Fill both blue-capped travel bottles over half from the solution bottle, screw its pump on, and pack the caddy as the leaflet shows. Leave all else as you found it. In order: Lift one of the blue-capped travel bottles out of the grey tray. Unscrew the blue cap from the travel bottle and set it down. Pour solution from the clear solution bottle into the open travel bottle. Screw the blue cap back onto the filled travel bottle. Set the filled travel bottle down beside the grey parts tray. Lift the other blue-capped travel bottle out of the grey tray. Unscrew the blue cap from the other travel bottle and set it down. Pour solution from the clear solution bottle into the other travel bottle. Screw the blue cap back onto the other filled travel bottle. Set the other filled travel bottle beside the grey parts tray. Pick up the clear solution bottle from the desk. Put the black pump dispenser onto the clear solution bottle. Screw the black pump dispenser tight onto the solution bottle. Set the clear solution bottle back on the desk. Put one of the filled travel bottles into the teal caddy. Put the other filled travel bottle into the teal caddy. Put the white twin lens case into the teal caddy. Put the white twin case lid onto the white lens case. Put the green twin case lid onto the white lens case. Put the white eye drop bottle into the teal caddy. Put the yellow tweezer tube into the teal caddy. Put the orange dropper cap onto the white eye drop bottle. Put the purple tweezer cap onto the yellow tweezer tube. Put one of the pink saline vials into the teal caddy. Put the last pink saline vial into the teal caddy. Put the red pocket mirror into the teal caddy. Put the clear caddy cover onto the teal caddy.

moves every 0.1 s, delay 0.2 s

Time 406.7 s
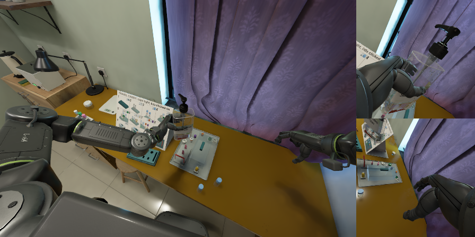C549 R595603301500600500476500597062t512502604i520577605m506576605r491534556l482533550e629554209 L505605336595525517516505401043t513486605i517429607m503431606r489431602l477430592e399570301 E514549

R500500499500500500500
hold
hold
hold
hold
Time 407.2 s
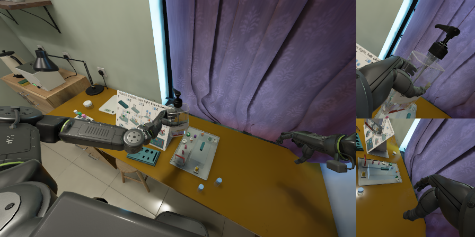C549 R596603300500600500475500597062t512502604i520577605m506576605r491534556l482533550e629555208 L501601336595524519518505402043t513486605i517429607m503431606r489431602l477430592e395567298 E514549

hold
R499499499 L498499499
hold
hold
hold
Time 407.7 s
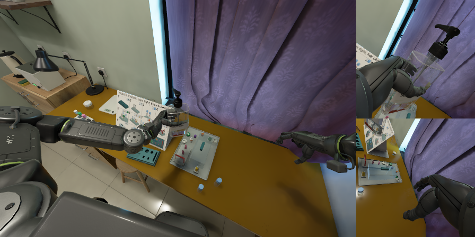C549 R596603300500600500475500597062t512502604i520577605m506576605r491534556l482533550e629555208 L501601336595524519518505402043t513486605i517429607m503431606r489431602l477430592e395567298 E514549

hold
hold
hold
R489494503500501500500
R477488507500503500500
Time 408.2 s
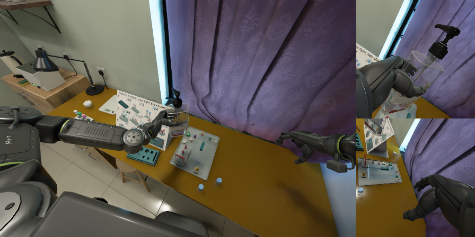C549 R596603300500600500475500597062t512502604i520577605m506576605r491534556l482533550e629555208 L501601336595524519518505402043t513486605i517429607m503431606r489431602l477430592e395567298 E514549

R463481512500504500500
R454476515500505500500
R447472517500506500500e497466552
R444471518500507500500e492462558
R443470518501507500500e485457560
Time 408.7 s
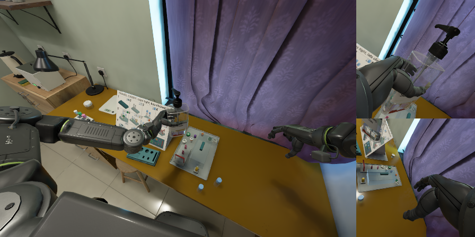C549 R585598304500600499479501598062t512502604i520577605m506576605r491534556l482533550e629549218 L501601337595524519518505402043t513486605i517429607m503431606r489431602l477430592e395567298 E514549

R443471518501506501500
R446471517501506501500
R451474516500506501500
R459479513500505500500
R469484509501504500500
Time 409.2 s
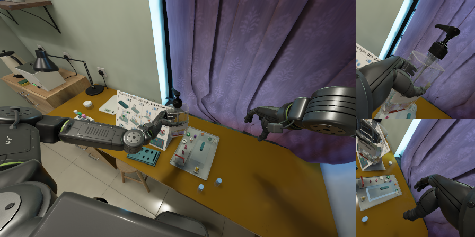C549 R561585312500600500489501599062t512502604i520577605m506576605r491534556l482533550e623532243 L501602336595524519518505402043t513486605i517429607m503431606r489431602l477430592e395567297 E514549

R481490504
hold
L501499498
hold
R501500499
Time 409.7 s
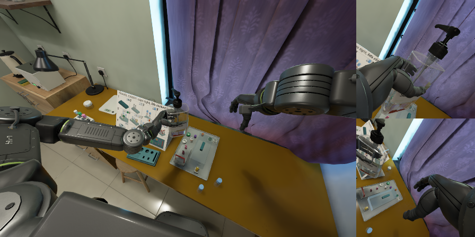C549 R548579317501600500495500600062t512502604i520577605m506576605r491534556l482533550e615524255 L501601336595524519518505402043t513486605i517429607m503431606r489431602l477430592e396567297 E514549

hold
B500500499
B500500491
B500500478
B500500465
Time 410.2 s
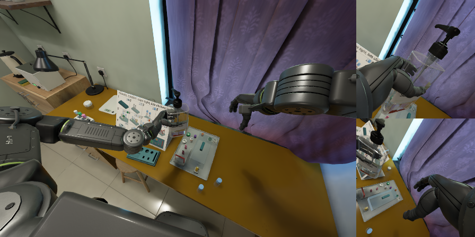C549 R548579317500600500495500600062t512502604i520577605m506576605r491534556l482533550e615524255 L501602336595524519518505402043t513486605i517429607m503431606r489431602l477430592e395567297 E514549

B500500453
B500499443
B500499435
B500500429
B500500425
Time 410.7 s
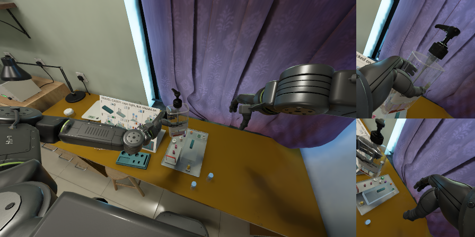C549 R549579317500600500495500600062t512502604i520577605m506576605r491534556l482533550e616524252 L501602336595524519518505402043t513486605i517429607m503431606r489431602l477430592e398567300 E514549

B500500424
B500499425
B500499428
B500500435
B499500443
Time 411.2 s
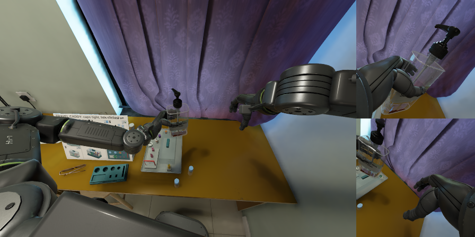C549 R548579317500600500495500600062t512502604i520577605m506576605r491534556l482533550e615524255 L501602336595524519518505402043t513486605i517429607m503431606r489431602l477430592e396567297 E514549

B499500453
B500500464
B500500476
hold
hold
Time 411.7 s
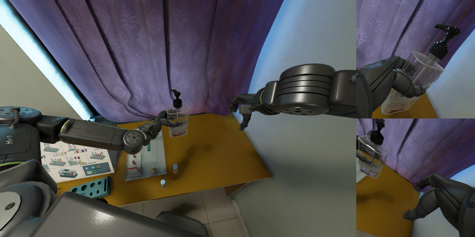C549 R548579317500600500495500600062t512502604i520577605m506576605r491534556l482533550e615524254 L501601336595524519518505402043t513486605i517429607m503431606r489431602l477430592e396567298 E514549

hold
hold
hold
hold
hold
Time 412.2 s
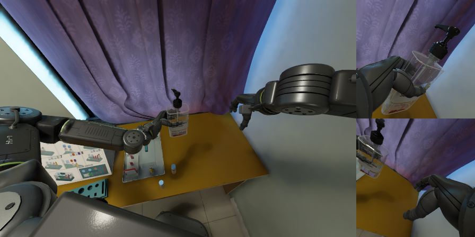C549 R548579317500600500495500600062t512502604i520577605m506576605r491534556l482533550e615524255 L501602336595524519518505402043t513486605i517429607m503431606r489431602l477430592e396567297 E514549

R500500499 L500500499
R500504499e500505501 L500503499e501504501
R500510498e500511501 L500509498e500510501
R500517498e500518500 L500516498e500518500
R500523498e500524501 L500523499e501524500
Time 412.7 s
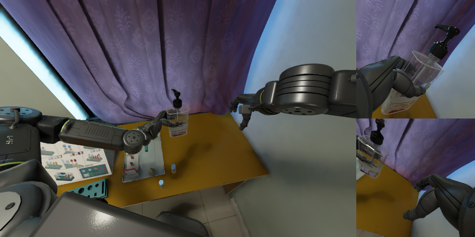C549 R548579317500600500495500600062t512502604i520577605m506576605r491534556l482533550e615525255 L501602336595524519518505402043t513486605i517429607m503431606r489431602l477430592e396568298 E514549

R500529499e500527502 L500529499e502528501
R500530499e500528502 L500530499e502528501
R500528499e500527501 L500528499e501527501
R500526498e500527501 L500525499e500526501
R500525498e500526500 L500524498e500525500
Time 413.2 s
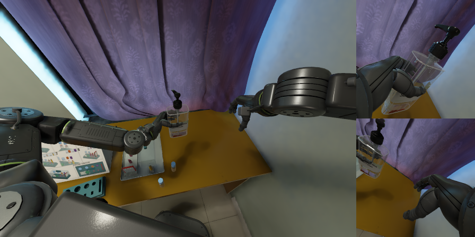C549 R548580317500600500495500600062t512502604i520577605m506576605r491534556l482533550e615526255 L501603336595524519518505402043t513486605i517429607m503431606r489431602l477430592e396569298 E514549

R500525498e500526501 L500524498e500525500
R500523499e500525501 L500523499e500524500
R500523499e500524501 L500523499e500524501
R500523499e500524500 L500523499e500524501
R500524499e500525500 L500524499e500525501
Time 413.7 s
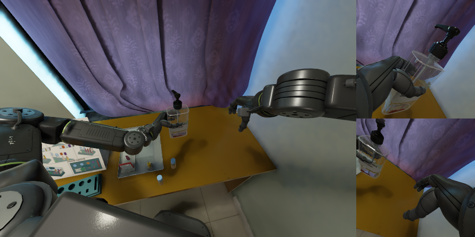C549 R548581317500600500495500600062t512502604i520577605m506576605r491534556l482533550e615525255 L501603336595524519518505402043t513486605i517429607m503431606r489431602l477430592e396568298 E514549

R500525499e500527500 L500525499e500526501
R500526499e500527501 L500526499e500527500
R500525498e500526500 L500525499e500525500
R500522498e500524499 L500521498e500523500
R500516498e500520498 L500515498e499519500
